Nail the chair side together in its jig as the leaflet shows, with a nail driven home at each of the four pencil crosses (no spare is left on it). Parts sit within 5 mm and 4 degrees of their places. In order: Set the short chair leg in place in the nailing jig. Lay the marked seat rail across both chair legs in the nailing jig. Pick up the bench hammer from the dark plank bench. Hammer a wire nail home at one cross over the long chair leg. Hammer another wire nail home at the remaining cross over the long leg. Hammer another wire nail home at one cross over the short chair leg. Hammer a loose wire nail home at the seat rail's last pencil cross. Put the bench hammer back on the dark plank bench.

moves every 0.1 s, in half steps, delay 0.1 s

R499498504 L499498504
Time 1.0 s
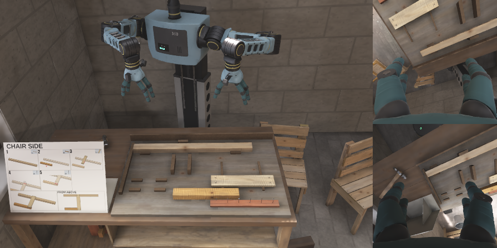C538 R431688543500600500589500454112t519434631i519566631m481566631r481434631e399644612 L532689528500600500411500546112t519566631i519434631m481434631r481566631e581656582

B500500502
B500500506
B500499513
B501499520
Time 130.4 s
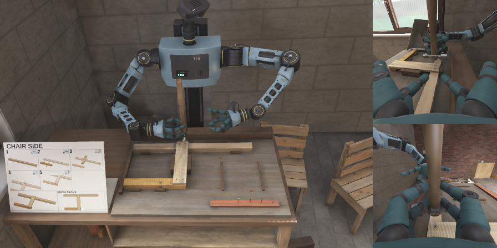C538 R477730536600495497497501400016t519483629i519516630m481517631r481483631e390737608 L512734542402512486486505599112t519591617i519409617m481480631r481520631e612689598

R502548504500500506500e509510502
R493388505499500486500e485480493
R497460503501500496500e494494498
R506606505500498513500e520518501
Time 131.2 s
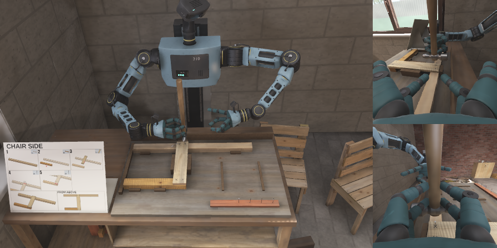C538 R477730536600495497497501400016t519483629i519516630m481517631r481483631e390738608 L512734542402512486486505599112t519591617i519409617m481480631r481520631e613689598

R502548504499500504500e509510502
R493388505499500486500e484480491
R497460503501500496500e493492496
R506606502501498514500e520518501
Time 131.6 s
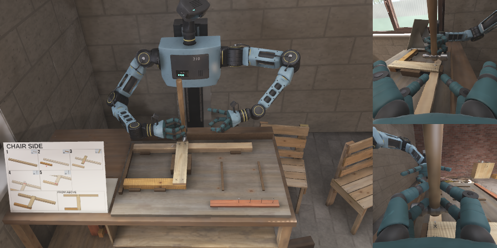C538 R477730536600495497497500400016t519483629i519516630m481517631r481483631e390738608 L512734542402512486486505599112t519591617i519409617m481480631r481520631e613689598

R502548504502500504500e510510503
R493388505499500486500e485482493
R497460503500500494500e493494499
R506606505500500513500e520518501
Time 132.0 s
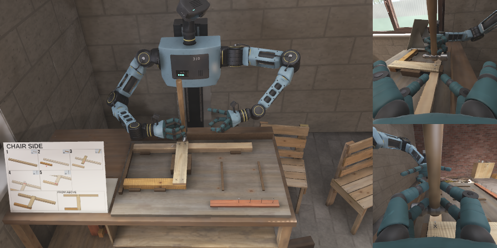C538 R477730536600495497497500400016t519483629i519516630m481517631r481483631e389737607 L512734542402512486486505599112t519591617i519409617m481480631r481520631e612689597

R502548504500500506500e509510502
R493388505500500487500e485482493
R497458503501500496500e493494496
R506606505500498513500e520518501
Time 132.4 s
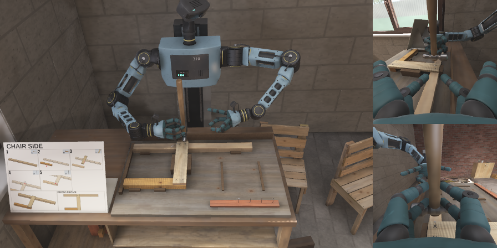C538 R477730536600496497497501400016t519483629i519516630m481517631r481483631e389737607 L512734542402512486486505599112t519591617i519409617m481480631r481520631e613689597

R502548504500500506500e509510502
R493376505499500486500e484478491
R495384503501500490500e481476492
R503498505500498503500e497494497
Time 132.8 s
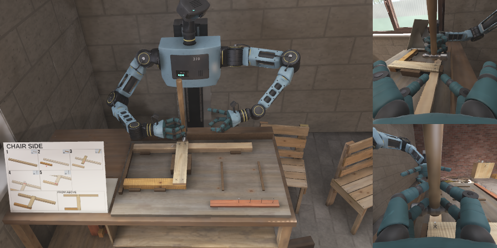C538 R477727536600495497497501400016t519483629i519516630m481517631r481483631e389736607 L512734542402512486486505599112t519591617i519409617m481480631r481520631e612689597

R506584505501500511500
R503582505
R500548503
R499526504
